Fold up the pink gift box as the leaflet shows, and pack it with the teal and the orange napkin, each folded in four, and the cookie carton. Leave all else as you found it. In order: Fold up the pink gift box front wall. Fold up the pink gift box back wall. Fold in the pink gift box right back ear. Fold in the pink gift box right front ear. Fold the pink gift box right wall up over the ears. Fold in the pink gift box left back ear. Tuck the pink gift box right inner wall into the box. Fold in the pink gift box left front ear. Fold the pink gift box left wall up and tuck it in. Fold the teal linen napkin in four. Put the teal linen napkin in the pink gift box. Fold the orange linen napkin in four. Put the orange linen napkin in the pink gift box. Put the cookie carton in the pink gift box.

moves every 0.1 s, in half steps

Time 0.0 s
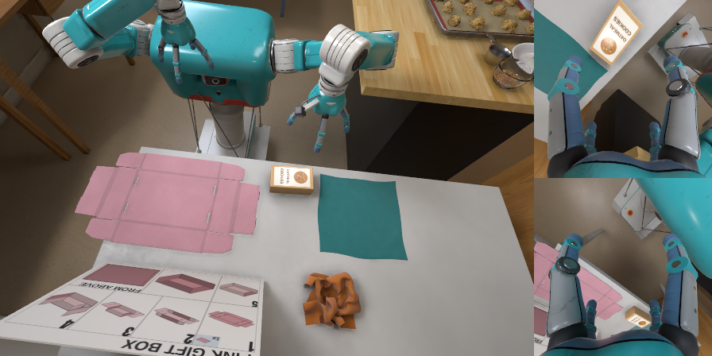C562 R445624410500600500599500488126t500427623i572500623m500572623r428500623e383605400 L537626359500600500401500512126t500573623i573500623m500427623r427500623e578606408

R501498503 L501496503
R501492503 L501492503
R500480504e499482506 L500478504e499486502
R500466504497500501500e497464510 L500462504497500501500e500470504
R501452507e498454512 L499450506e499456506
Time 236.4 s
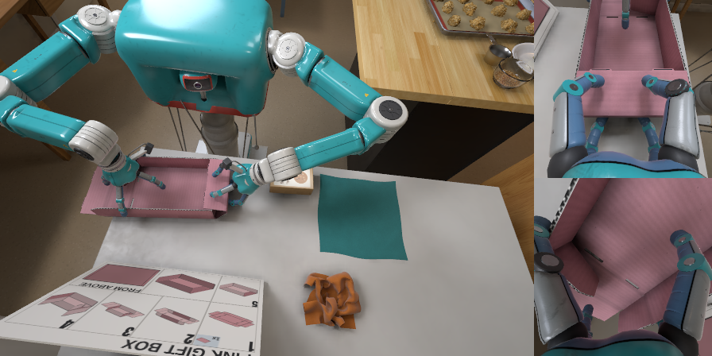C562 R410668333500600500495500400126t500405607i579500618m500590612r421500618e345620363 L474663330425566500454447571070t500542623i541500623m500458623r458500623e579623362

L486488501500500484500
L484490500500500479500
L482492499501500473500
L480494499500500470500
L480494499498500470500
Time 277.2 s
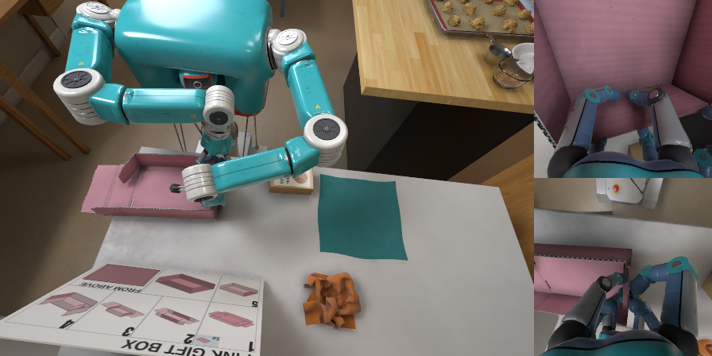C562 R468659351485599494570507429006t500501621i520500591m500520591r480500591e404606357 L468673330500595531430478568012t500514621i514500621m500488620r488500621e536615338

Rt500484508 Lt500495497i491500495m500507496r507500496
Lt500498499i494500497m500504499r504500499
Rt500484508 Lt500499499i496500498m500501499r501500499
Rt500484508 Lt500501500i498500499m501500500r500501500
Li499500499m500499500r499500500
Rt500484508
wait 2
Rt500485508 Lr499500500
Lt500501501i499500500m500499501
Rt500484508
hold
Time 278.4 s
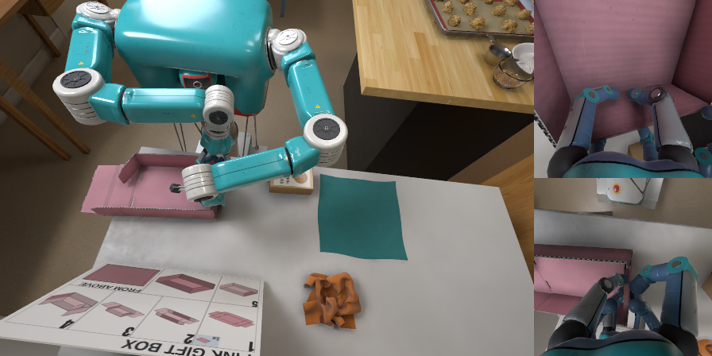C562 R467659351485599494570507429004t500502622i520500591m500520591r480500591e404606357 L468673330500595531430478568017t500516622i515500622m500486621r485500621e536615338

Rt500483508 Lr499500501
Lt500498499i497500499m500502499r501500500
Lt500494497i492500496m500507496r507500497
Rt500482509 Lt500490495i487500493m500513493r513500493
Lt500492496m500511494r512500494
Lr510500495
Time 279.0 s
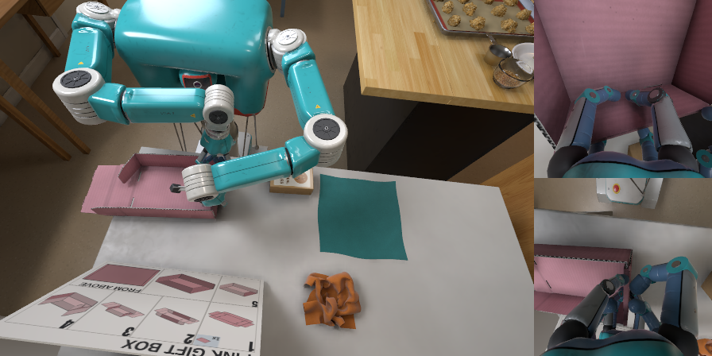C562 R468659351485599494570506429004t500502623i520500591m500520591r480500591e404606357 L468673330500595531430478568013t500514621i514500621m500488620r488500620e536615338

hold
Rt500478508
Rt500479508
R497522501
R497520501t500478508
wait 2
R499500502t500479507 Lt500492495i486500492m501512493r512500493
R498500504 Lt500490495i484500491m501514492r514500492
R497496505t500487504 Lt500490494i483500490m501515491r515500491
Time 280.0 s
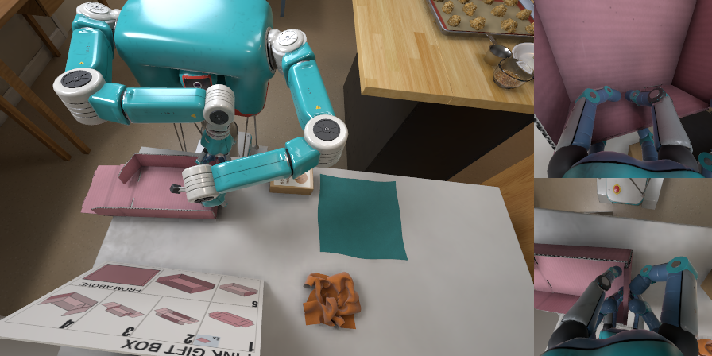C562 R468659351484599495570507429022t500484629i520500591m500520591r480500591e404606357 L468673329500595531430478568012t500513621i513500621m500488620r488500620e536615338

R498482508t500508497 Lt500495498i489500495m501509496r509500496
R494484520t500513495 Lm501509496
R490496531t500512495 Lm501509496
R487500536t500510496 Lt500494497m501509495r509500495
R486502538 Lm501509495
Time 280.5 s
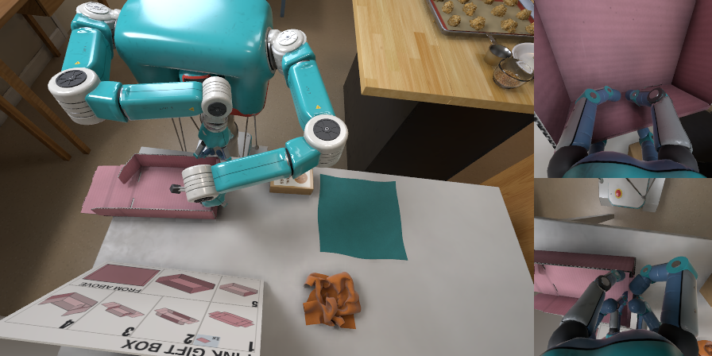C562 R465657356484599495570507429010t500496625i520500591m500520591r480500591e402605356 L468673329500595531430478568013t500514621i513500621m500488621r488500621e536614338

R486514531
R487524520
R491530509
R496528500
R499518497
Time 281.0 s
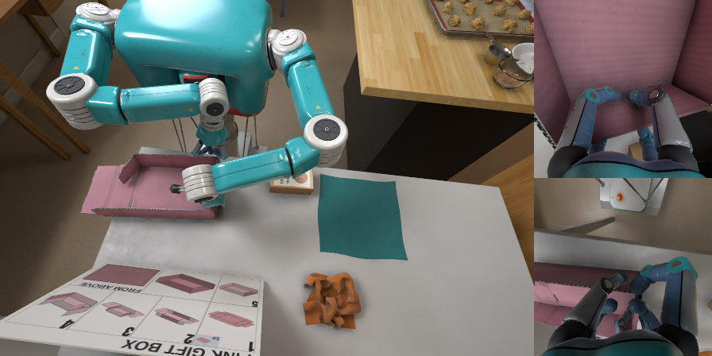C562 R463663360484599495570507429006t500500623i520500591m500520591r480500591e400609355 L468673329500595531430478568013t500514621i513500621m500488621r488500621e536615338

hold
Li489499494m501509495
Lm501509495
Lt500495498m501508496r508499496
Lt500496498i491499496m501507497r507499497
Lt500497498i492499496m502505497r505499497
Li493499497m502505498
Lt500498499i493499497m502504498r504499498
Li494499497m502504498r504499498
Li494499497m502504498r504499498
Li494499497m502504498r504499498
Lt500498499i494499497m502504498r504499498
Li494499497m502504498r503499498
Li494499497m502504498r503499498
L501498503i494499497m502504498r503499498
L500498504i494499497m502504498r504499499
Li494499497m502504498r504499499
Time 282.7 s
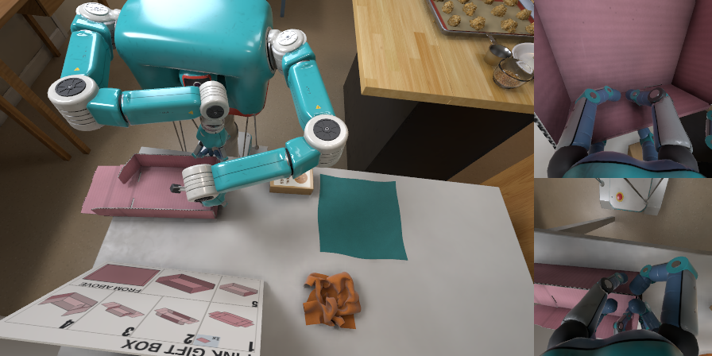C562 R463664360484599495570508429006t500500623i520500591m500520591r480500591e400609355 L468673330500595531430478568014t500514621i514500621m500487621r487500621e536615338

Li494499497m502504498r504499499
Lt500499499i494499497m502504498r504499498
Li494499497m502504498r503499498
Li494499497m502504498r503499498
R501498498 Li494499497m502503499r503499499
R500498496 Li494499497m502503499r503499499
R501498494 Li494499497m502503499r503499499
R501496494 Li494499497m502504498r504499498
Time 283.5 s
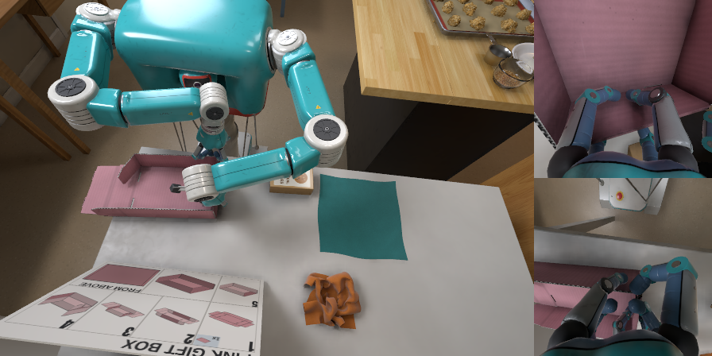C562 R463665359484599495570508429006t500500623i520500591m500520591r480500591e400609355 L468673330500595531430478568015t500515621i514500621m500487621r487500621e536615338

R501496494 Li494499497m502504498r504499498
R500498496 Li494499497m502504498r504499498
R498498495 Li494499497m502504499r503499499
R498498495 Lt500499500i494499497m502504499r503499499
R499496493 Li494499497m502504499r503499499
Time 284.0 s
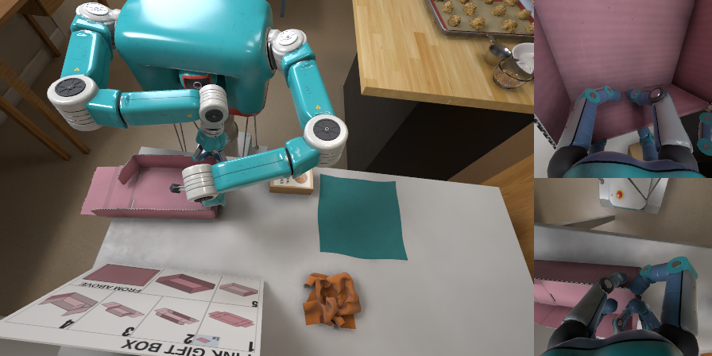C562 R463664357484599495570508429007t500499624i520500591m500520591r480500591e400609355 L468673330500595531430478568015t500515621i514500621m500487621r487500621e536615338

Li494499497m502504498r503499498
Rt500502499 Lt500498499i493499496m502504497r504499498
R501498498 Lt500497499i492499496m502506497r505499498
Rt500503498 Lt500496498i491499495m502507496r506499497
Li491499495m502508496r507499496
R497492505t500504498 Li491499495m502508496r507499496
R494480515t500504498 Li491499495m502507497r506499497
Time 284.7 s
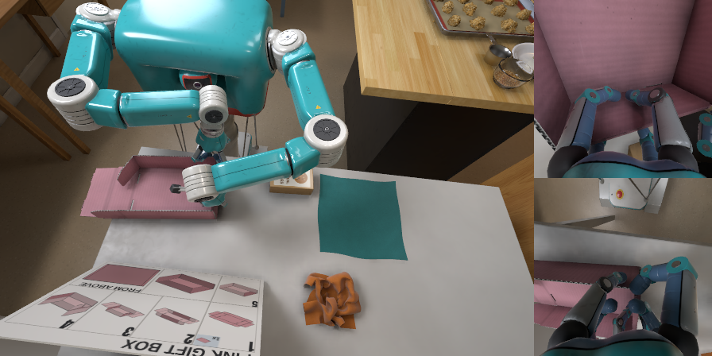C562 R463664357484599495570508429008t500498624i520500591m500520591r480500591e399609355 L468673329500595531430478568014t500514621i513500621m500487621r488500620e536615338

R490468519t500504498 Li491499496m502507497r506499498
R487462516t500502499 Lt500499500i494499497m502504498r502499499
R482460508t500499500 Li494499497m502504498r502499499
R479462498t500498501e479470500 Li494499497m502504498r502499499
R473466490501494498500e470458502 Li494499497m502504498r503499498
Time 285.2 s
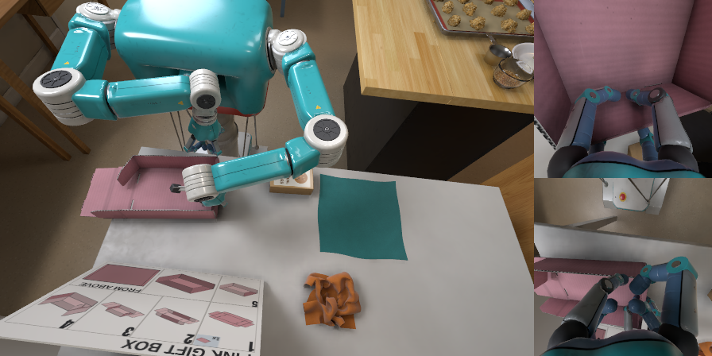C562 R459656359485599495570507429005t500502622i520500591m500520591r480500591e395603355 L468673330500595531430478568015t500515622i513500621m500487621r487500621e536615338

R469474481502484496500e459466501 Li494499497m502504498r503499498e500498500
R463482476503476495500 Li494499497m502504498r503499498
R461488472506474494500 Li494499497m502504498r503499499
R461488468506474494500 Li493499497m502504498r503499499
R461490468505474496500 Li494499497m502504498r503499499
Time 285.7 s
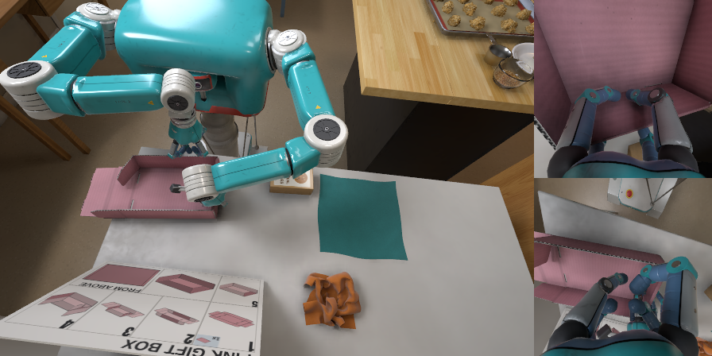C562 R450651353490599496581506442006t500500623i520500591m500520591r480500591e382600355 L468673330500595531430478568015t500515622i513500621m500487621r487500621e536614338

R461490468503474495500 Li494499497m502504498r503499499
R459490467504474493500 Li494499497m502504498r503499499
R458490468504474493500 Li494499497m502504498r503499499
R458490468503474495500 Li494499497m502504498r503499498
R461490468503474495500 Li494499497m502504498r503499498
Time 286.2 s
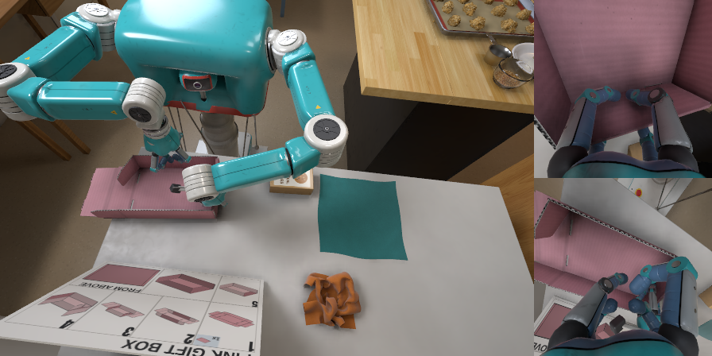C562 R438649343497600498594502467006t500500623i520500591m500520591r480500591e369603356 L468673330500595531430478568015t500515622i514500621m500487621r487500621e536614338

R461494468505474496500 Li494499497m502504498r503499498
R461500472505474496500 Li494499497m502504498r503499499
R460506474501472498500 Li494499497m502504498r503499499
R460514476498472499500 Li494499497m502504498r503499499
R459518478500472500500 Li494499497m502504498r503499499
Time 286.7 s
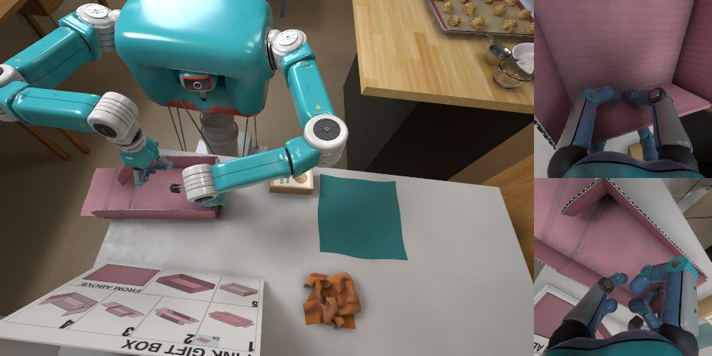C562 R428650336500600500599500489006t500500623i520500591m500520591r480500591e360606358 L468673330500595531430478568015t500515622i514500621m500487621r487500621e536614338

R470514484500478500500 Li494499497m502504498r503499499
R484506491 Li494499497m502504498r503499499
Li494499497m502504498r503499498
Li494499497m502504498r503499498
Li494499497m502504498r503499498
Rt500494503i501500505m500501505r499500505 Li494499497m502504498r503499499
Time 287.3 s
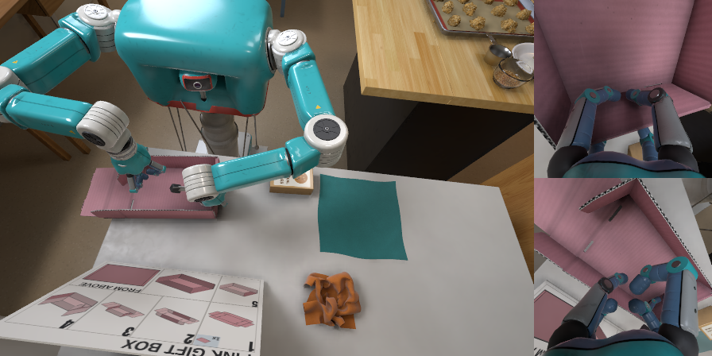C562 R423653333500600500600500501006t500500623i520500591m500520591r480500591e357608358 L468673330500595531430478568015t500515622i513500621m500487621r487500620e536614338

Rt500466509i517500522m500517522r483500522 Li494499497m502504498r503499499
Rt500431502i549500528m500549529r451500528 Li494499497m502504498r503499499
Rt500414482i578500507m500578507r422500507 Li494499497m502504498r503499499
Rt500430471i569500489m500569489r431500489 Li494499497m502504499r503499499
Rt500461475 Li494499497m502504499r503499499
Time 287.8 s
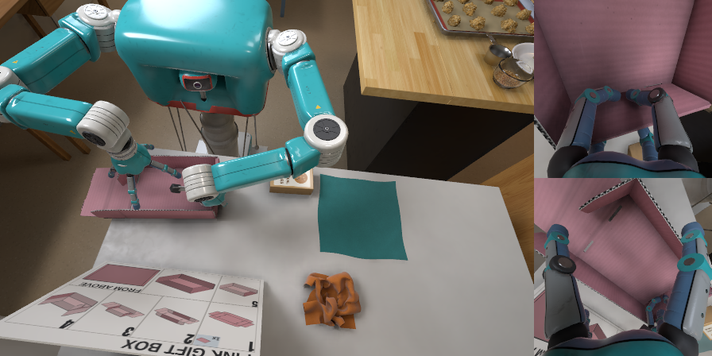C562 R423653333500600500600500501126t500407611i595500609m500595609r405500609e357608358 L468673330500595531430478568015t500515622i513500621m500487621r487500621e536614338

Rt500482484i516500485m500516485r484500485 Li494499497m502504498r503499499
Li494499497m502504498r503499499
Li494499497m502504498r503499499
Rt500498497 Li494499497m502504498r503499498
R504506502m500503496 Li494499497m502504498r503499498
R511520501 Li494499497m502504498r503499498
